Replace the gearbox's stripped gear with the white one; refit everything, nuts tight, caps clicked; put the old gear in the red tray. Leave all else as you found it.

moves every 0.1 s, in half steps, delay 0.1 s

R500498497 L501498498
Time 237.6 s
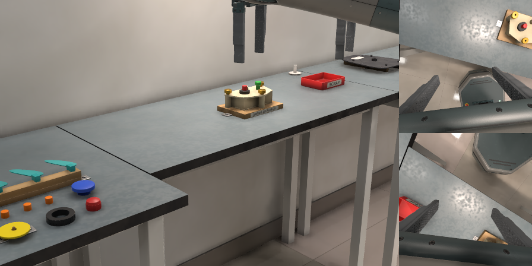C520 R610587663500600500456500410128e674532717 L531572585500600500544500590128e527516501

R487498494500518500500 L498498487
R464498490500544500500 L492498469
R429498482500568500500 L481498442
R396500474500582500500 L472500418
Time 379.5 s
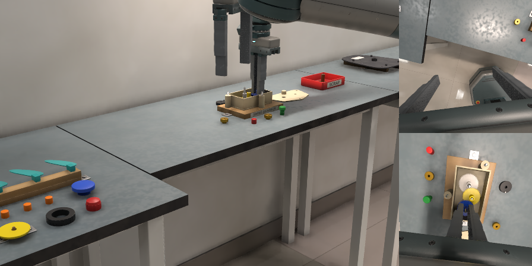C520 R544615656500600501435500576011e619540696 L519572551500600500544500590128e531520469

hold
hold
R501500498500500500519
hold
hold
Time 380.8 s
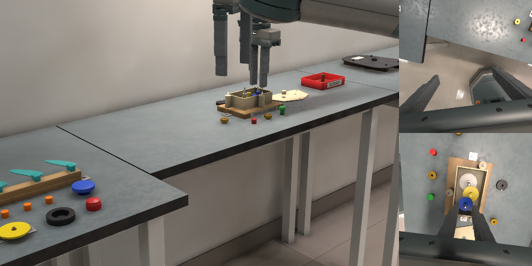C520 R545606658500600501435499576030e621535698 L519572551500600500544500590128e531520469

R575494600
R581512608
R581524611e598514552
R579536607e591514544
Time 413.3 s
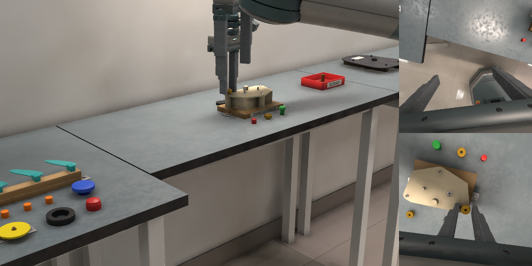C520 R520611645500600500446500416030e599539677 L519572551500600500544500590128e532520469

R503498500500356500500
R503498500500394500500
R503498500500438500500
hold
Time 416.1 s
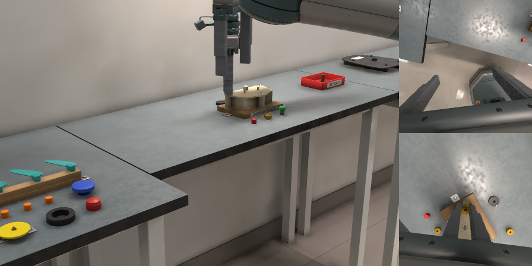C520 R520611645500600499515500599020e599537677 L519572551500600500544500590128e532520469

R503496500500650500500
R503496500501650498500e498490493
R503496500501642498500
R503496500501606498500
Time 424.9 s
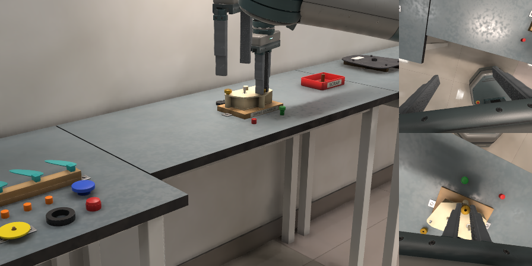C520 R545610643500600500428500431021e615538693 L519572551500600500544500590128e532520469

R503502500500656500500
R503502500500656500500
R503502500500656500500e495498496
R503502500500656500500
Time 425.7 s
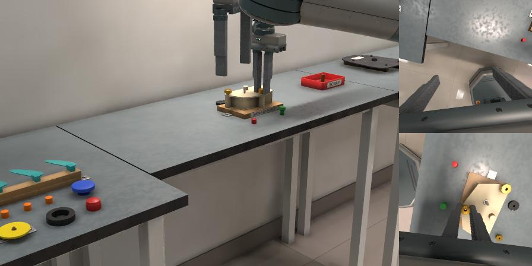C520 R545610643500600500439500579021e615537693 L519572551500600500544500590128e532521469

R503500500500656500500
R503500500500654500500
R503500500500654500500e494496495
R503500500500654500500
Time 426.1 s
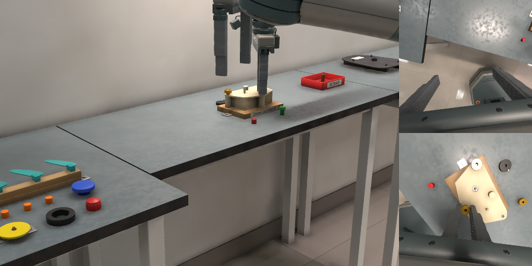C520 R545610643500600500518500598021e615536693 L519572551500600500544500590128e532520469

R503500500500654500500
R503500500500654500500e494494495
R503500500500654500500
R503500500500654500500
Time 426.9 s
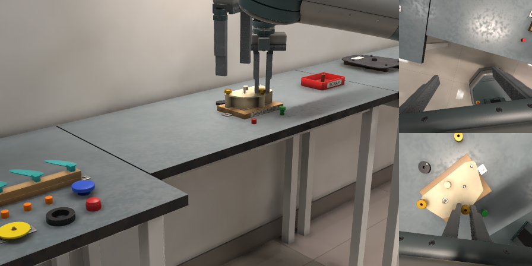C520 R545610643500600500597500478021e615533692 L519572551500600500544500590128e532520469

hold
hold
hold
hold
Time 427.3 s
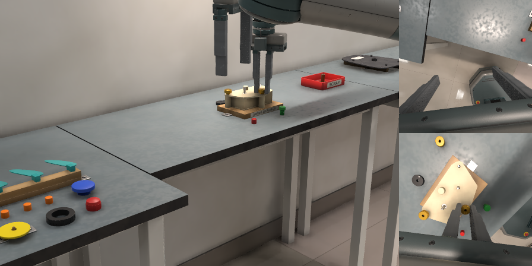C520 R545610643500600500594500466021e615533692 L519572551500600500544500590128e532520469

R503500500500486500510
R503500500500468500500
R503500500500430500500
R502498501500394500500
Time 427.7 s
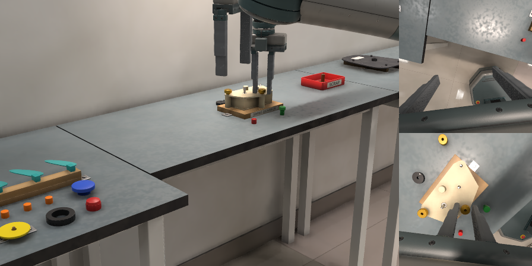C520 R545611643500600500598500480031e615533692 L519572551500600500544500590128e532520469

R502498501500366500500e498506499
R500498500500354500500
R501498498500350500500
R501498498500348500500
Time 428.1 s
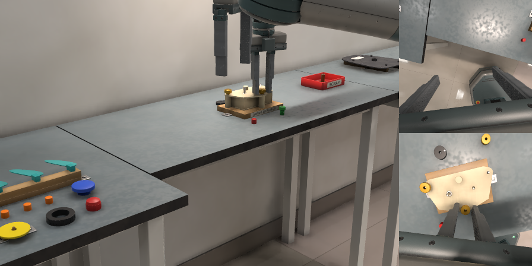C520 R545611643500600500586500551031e615534692 L519572551500600500544500590128e532520469

R503498500500348500500
R503498500500348500500
R503498500500348500500e502504501
R502498501499346502500
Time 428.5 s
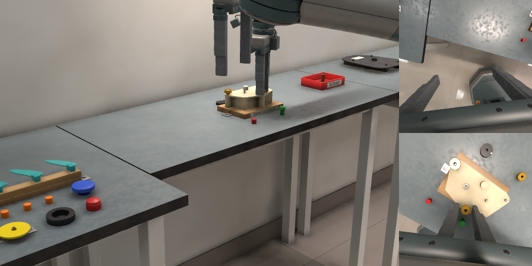C520 R545611643500600500520500598031e615536692 L519572551500600500544500590128e532520469

R502498501500346500500
R502498501500348500500
R503498500500348500500
R501498498500348500500
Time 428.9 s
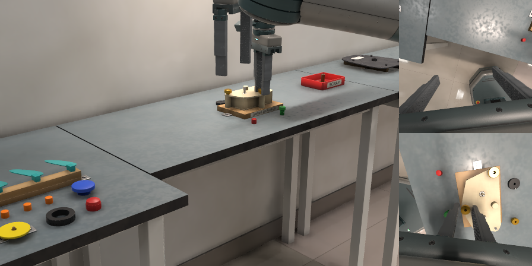C520 R545611643500600500442500581031e615536693 L519572551500600500544500590128e532520469

R503498500500348500500e498504499
R503500500500346500500
R503498500500346500500
R502498501500346500500
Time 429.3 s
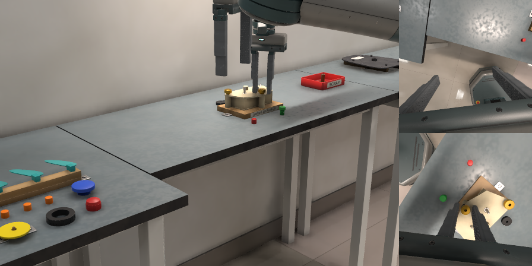C520 R545611643500600500401500511031e615537693 L519572551500600500544500590128e532521469

R502498501500348500500
R502498501500348500500
R503498500500348500500e497502497
R503498500500348500500
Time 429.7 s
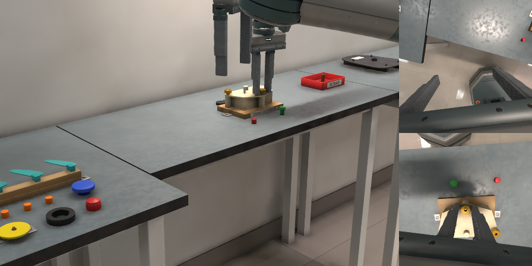C520 R545611643500600500418500443031e615538693 L519572551500600500544500590128e532521469

R501498498500348500500
R501498498500348500500
R501498498500346500500
R502498501502354501500
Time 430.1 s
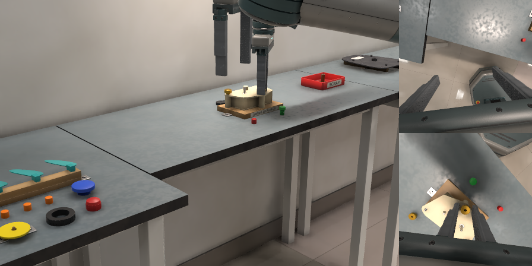C520 R545611643500600499497499400031e615539693 L519572551500600500544500590128e532521469

R502498501502392501500
hold
R503498500500474500500
hold
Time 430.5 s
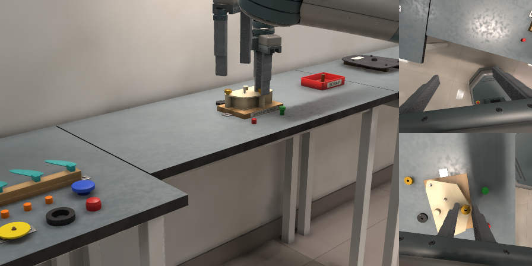C520 R545611643500600500542500409031e615539693 L519572551500600500544500590128e532521469

hold
hold
R503498500500512500469e497494497
R503498500500530500500
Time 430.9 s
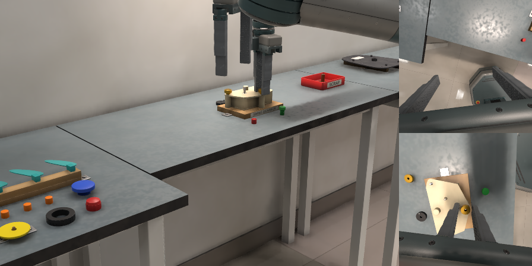C520 R545611643500600500542500409022e615539693 L519572551500600500544500590128e532521469

R503498500500570500500
R503498500500606500500
R503498500500634500500
R503498500500648500500
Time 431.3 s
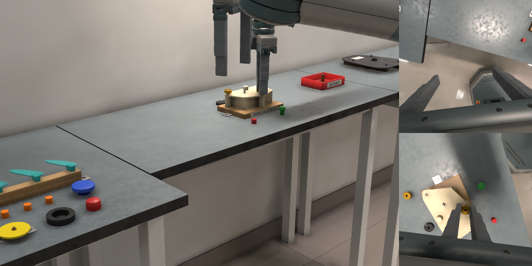C520 R545611643500600500497500400021e615539693 L519572551500600500544500590128e532520469

R503498500500652500500e495496496
R503498500500654500500
R503498500500654500500
R503498500500654500500
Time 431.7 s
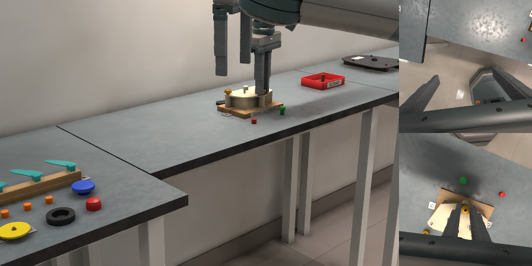C520 R545611643500600500424500435021e615538693 L519572551500600500544500590128e532520469

R503498500500654500500
R503498500500654500500e494496495
R503498500500654500500
R503498500500654500500
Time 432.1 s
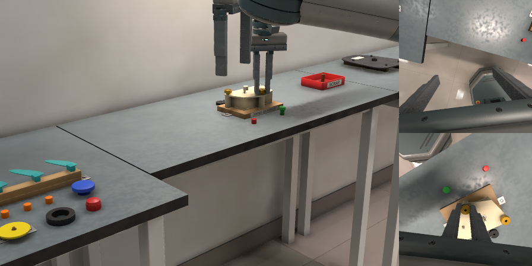C520 R545611643500600500401500513021e615537693 L519572551500600500544500590128e532521469

R503498500500654500500
R503498500500654500500e495496496
R503498500500656500500
R503498500500656500500
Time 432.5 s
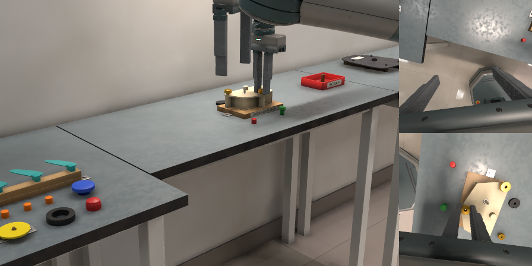C520 R545611643500600500443500582021e615536693 L519572551500600500544500590128e532520469

R503498500500654500500
R503498500500654500500e494494495
R503498500500654500500
R503498500500654500500
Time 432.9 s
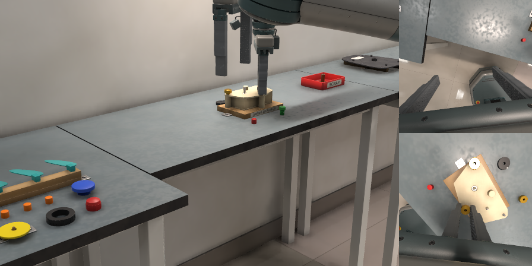C520 R545611643500600500523500597021e615535693 L519572551500600500544500590128e532520469

R503498500500654500500
R503498500500654500500e495494496
R503498500500654500500
R503498500500654500500
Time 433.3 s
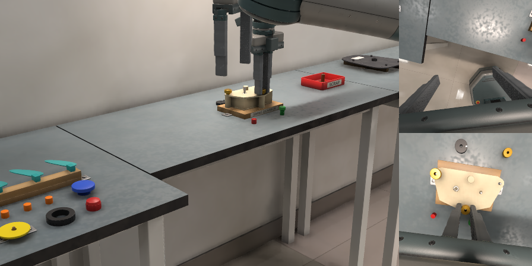C520 R545611643500600500588500548021e615534692 L519572551500600500544500590128e532520469

R503498500500654500500
R503498500500648500500e498490496
R503498500500608500500
R503498500500564500500
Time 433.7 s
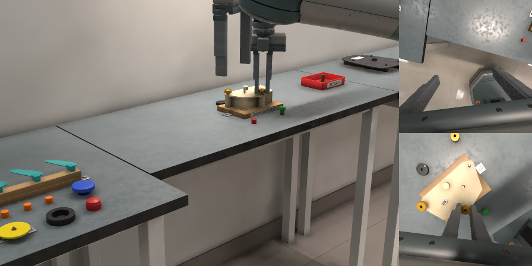C520 R545611643500600500596500473021e615533692 L519572551500600500544500590128e532521469

hold
hold
hold
hold
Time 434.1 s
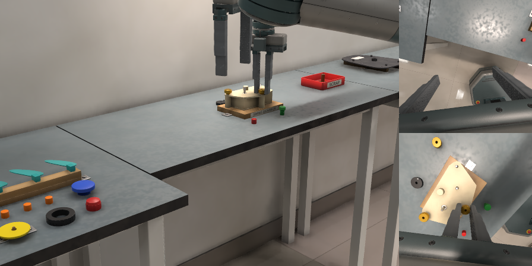C520 R545611643500600500592500461021e615532692 L519572551500600500544500590128e532521469

R503498500500488500510
R503498500500470500500
R502498501500430500500
R500498500500394500500
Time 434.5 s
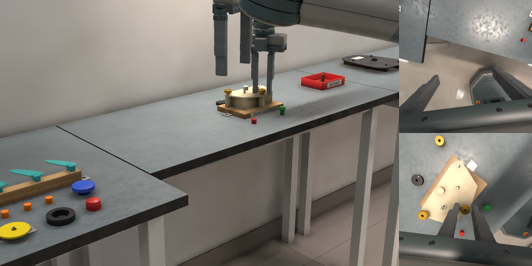C520 R546611643500600500597500475031e615533692 L519572551500600500544500590128e532521469

R500498500500366500500
R501498498500354500500
R503498500500348500500
R503498500499346502500e502504501
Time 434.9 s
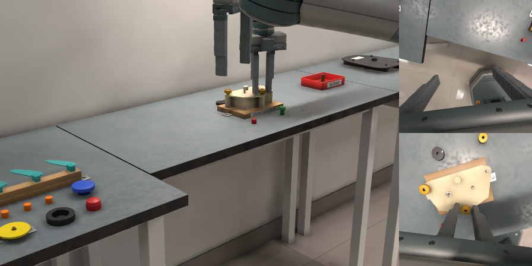C520 R545611643500600500588500547031e615535692 L519572551500600500544500590128e532521469

R502498501499346502500
R502498501499346502500
R502498501500346500500
R503498500500346500500
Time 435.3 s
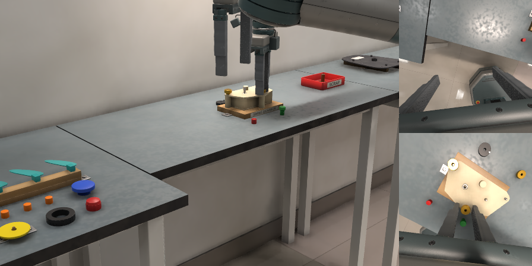C520 R545611643500600500524500597031e615535692 L519572551500600500544500590128e532521469

R503498500500346500500
R503498500500346500500e500504500
R503498500500346500500
R501498498500346500500
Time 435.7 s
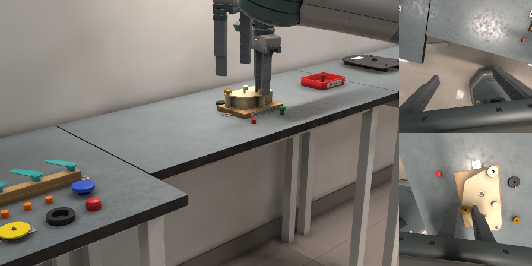C520 R545611643500600500444500583031e615536692 L519572551500600500544500590128e532521469

R501498498500346500500
R501498498500346500500
R502498501500346500500e497506500
R502498501500346500500
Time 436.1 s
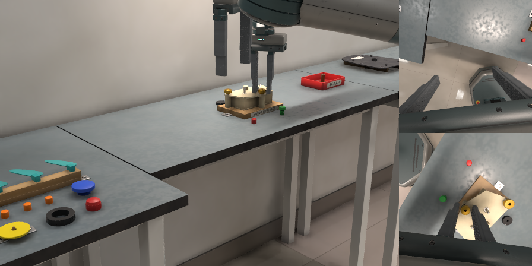C520 R545611643500600500401500514031e615537692 L519572551500600500544500590128e532521469

R502498501500346500500
R503500500500346500500
R503500500500346500500
R503498500500352500500
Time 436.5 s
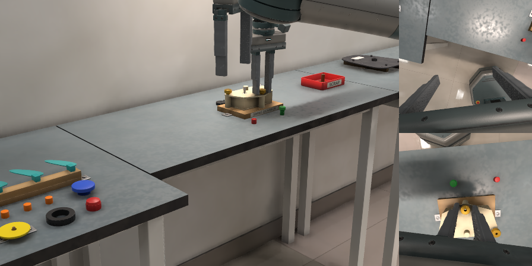C520 R545611643500600500423500436031e615538693 L519572551500600500544500590128e532520469

R503498500500392500500
R503498500500438500500
R503498500500474500500
hold
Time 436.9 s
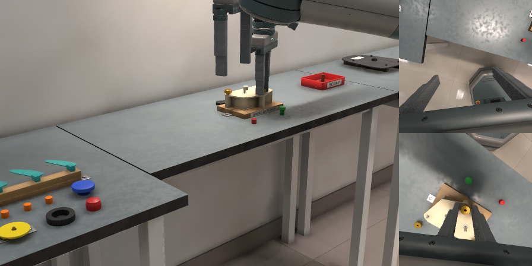C520 R545611643500600500460500408031e615539693 L519572551500600500544500590128e532520469

hold
hold
R502498501500512500469
R502498501500530500500
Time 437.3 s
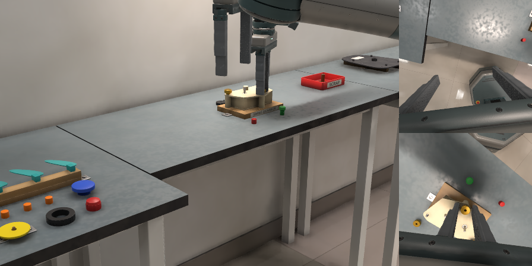C520 R545611643500600500461500408025e615539693 L519572551500600500544500590128e532520469

R500498500500570500500
R500498500500606500500
R500498500500634500500
R502498501500648500500
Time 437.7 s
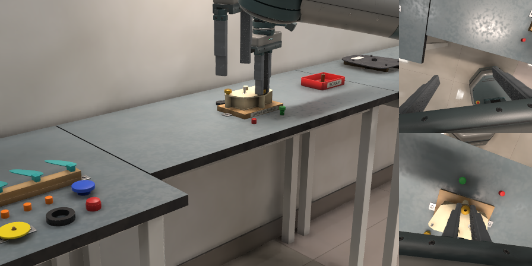C520 R545611643500600500423500436021e615539693 L519572551500600500544500590128e532520469

R502498501500652500500e497498497
R502498501500654500500
R502498501500654500500
R502498501500654500500
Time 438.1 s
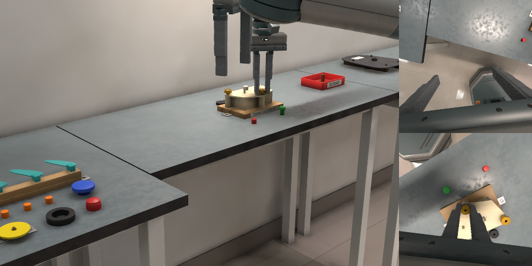C520 R545611643500600500401500513021e615539693 L519572551500600500544500590128e532520469

R502498501500654500500
R503498500500654500500e497498497
R503498500500654500500
R503498500500654500500
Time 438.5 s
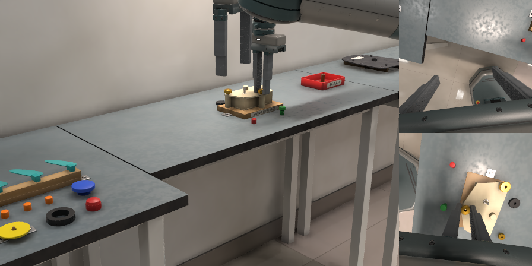C520 R545611643500600500443500582021e615538693 L519572551500600500544500590128e532520469

R503498500500654500500
R503498500500654500500e495496496
R503498500500656500500
R503498500500656500500
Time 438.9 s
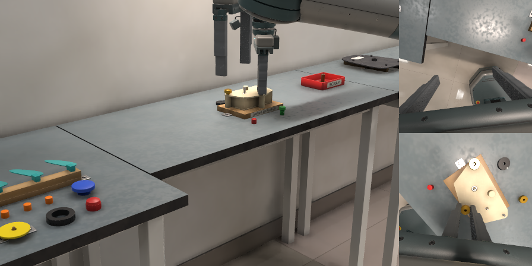C520 R545611643500600500523500597021e615538693 L519572551500600500544500590128e532520469

R503498500500654500500
R503498500500654500500
R503498500500654500500e495496496
R503498500500654500500
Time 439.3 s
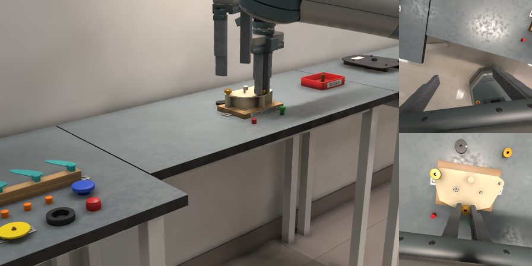C520 R545611643500600500588500548021e615537693 L519572551500600500544500590128e532520469

R503498500500654500500
R501498498500646500500
R501498498500608500500
R501498498500564500500
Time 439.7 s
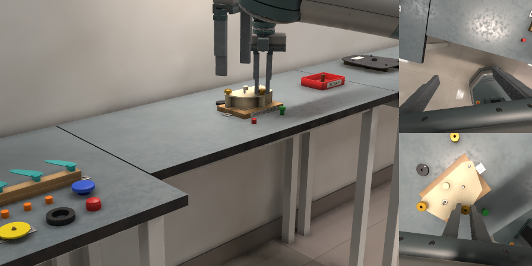C520 R545611643500600500596500473021e615537693 L519572551500600500544500590128e532520469

hold
hold
hold
hold
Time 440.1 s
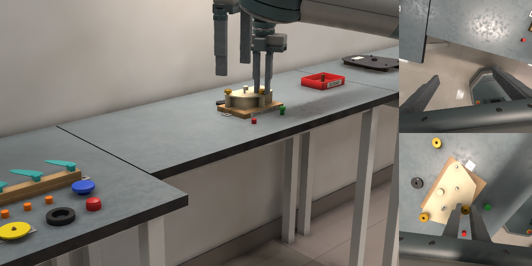C520 R545611643500600500592500461021e615537693 L519572551500600500544500590128e532520469

R501498498500488500510
R501498498500470500500
R503498500500430500500
R503498500500392500500e498500499
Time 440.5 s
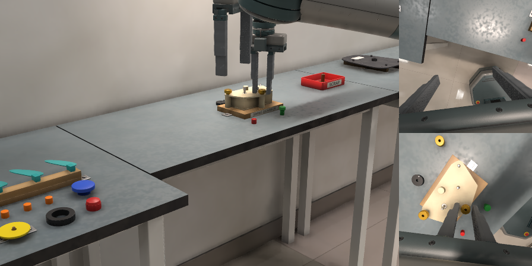C520 R545611643500600500597500474031e615537693 L519572551500600500544500590128e532520469

R502498501500366500500
R502498501500352500500
R502498501500348500500
R503498500500346500500
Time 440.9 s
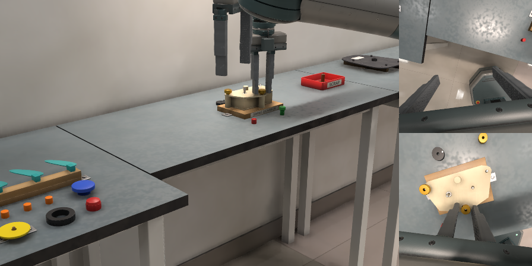C520 R545611643500600500588500547031e615537693 L519572551500600500544500590128e532520469

R503498500500346500500
R503498500500346500500
R503498500500346500500e498502499
R503498500500346500500
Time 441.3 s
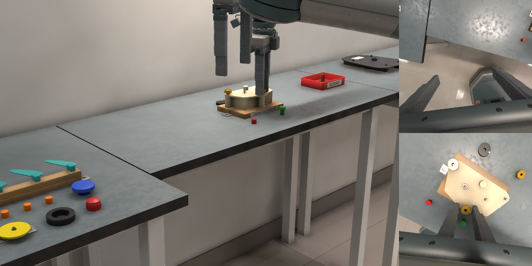C520 R545611643500600500524500597031e615538693 L519572551500600500544500590128e532520469

R503498500500346500500
R503498500500346500500
R502498501500346500500
R502498501500346500500
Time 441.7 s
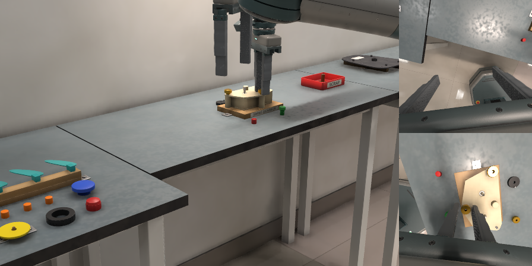C520 R545611643500600500444500583031e615538693 L519572551500600500544500590128e532520469

R502498501500346500500e497500497
R501498498500346500500
R501498498500346500500
R501498498498346499500
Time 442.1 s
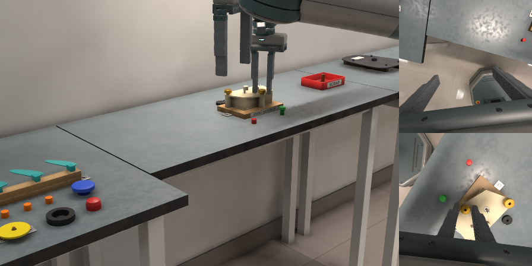C520 R545611643500600500401500514031e615538693 L519572551500600500544500590128e532520469

R503500500500346500500
R502500501500346500500
R503498500500346500500
R502498501500354500500e497500497
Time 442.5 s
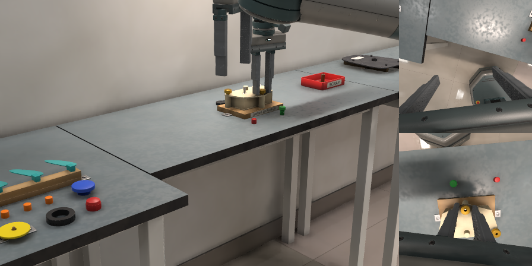C520 R545611643500600500423500436031e615539693 L519572551500600500544500590128e532520469

R503498500500392500500
hold
R503498500500474500500
hold
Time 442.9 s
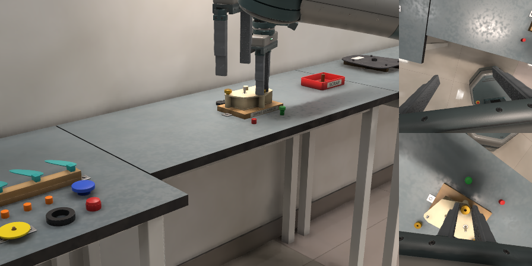C520 R545611643500600500460500408031e615539693 L519572551500600500544500590128e532520469

hold
hold
R500498500500512500469
R500498500500530500500
R503498500500564500500
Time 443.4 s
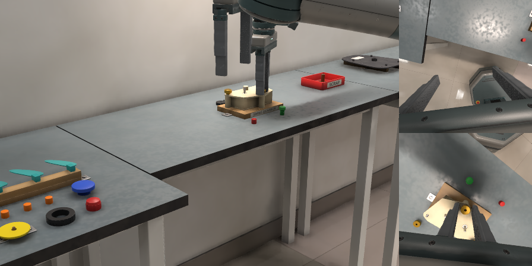C520 R545611643500600500459500409021e615539693 L519572551500600500544500590128e532520469

R503498500500598500500
R503498500500624500500
R503498500500636500500
R503498500500640500500
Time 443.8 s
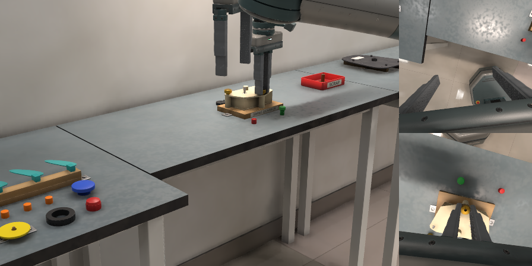C520 R545611643500600500419500441021e615539693 L519572551500600500544500590128e532520469

R503498500500640500500e495494496
R503498500500640500500
R503498500500640500500
R503498500500642500500
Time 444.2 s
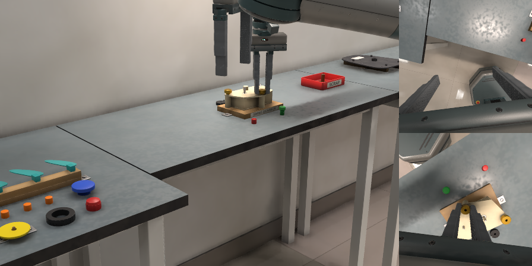C520 R545611643500600500401500513021e615538693 L519572551500600500544500590128e532520469

R503498500500642500500
R503498500500642500500
R503498500500642500500
R503498500500642500500
